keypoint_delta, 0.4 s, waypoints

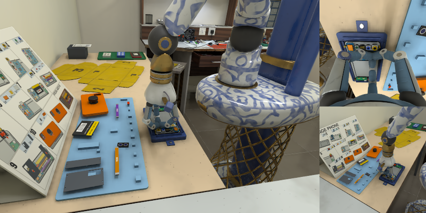R 11 339 504, 0 100 0, -96 0 29, 0, tips 0 -8 133, 7 3 133, -7 3 133. Base. Camera 360, 2 47 88, 100 -5 0

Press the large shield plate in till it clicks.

R500510500505501499496501501t500505497i492496494m509496494 B500500500
